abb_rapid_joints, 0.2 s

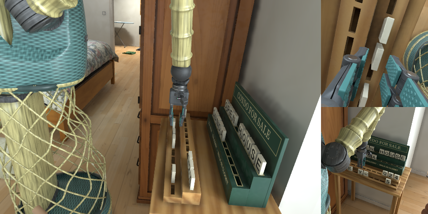R joints 123 18 13 118 105 21 -14, 613 -221 126, 0 0 -100, -98 18 0, 30. Torso joints 771. Base. Camera 406 -1099 581, 13 91 -40, 99 -12 6
MoveAbsJ [123.2,17.8,12.8,117.9,105.4,21.2,-13.8], vmax, fine, tool0;
g_MoveTo 29.8;
Set_torso [771.2];
Set_base [0.0,0.0,0.0];

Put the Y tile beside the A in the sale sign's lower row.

MoveAbsJ [122.8,17.3,12.6,118.2,104.8,20.8,-12.9], vmax, fine, tool0;
